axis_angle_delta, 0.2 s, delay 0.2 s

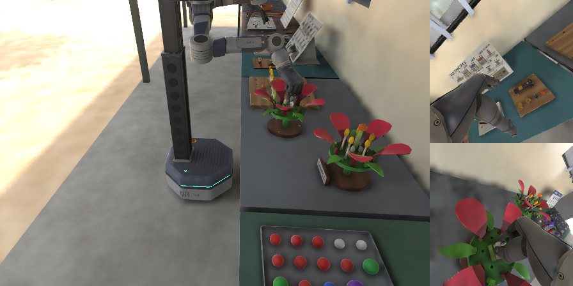R 503 -502 991, 0 1 -100, 71 -70 -1, 2, tips 15 35 124, 16 59 125, 7 45 62, -10 42 56, -22 41 51. L 370 371 1112, -1 0 -100, -100 0 1, 96, tips 15 12 123, 21 -106 124, 4 -106 125, -13 -107 122, -28 -104 102. Base. Camera 272 -1591 1519, -8 81 -58, 100 9 -2

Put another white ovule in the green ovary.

right position: -0.1 -0.1 -0.6; rotation: -0.55 -0.60 -0.59 1.7; gripper: 0.0; thumb: 0.1 1.0 -0.3; index: 0.2 -1.0 -0.3; middle: 0.0 0.0 0.0; ring: 0.0 -0.1 0.1; little: 0.1 0.0 0.0
left position: 0.0 0.0 0.0; rotation: -0.98 0.19 -0.01 0.1
base: 0.0 0.0 0.0
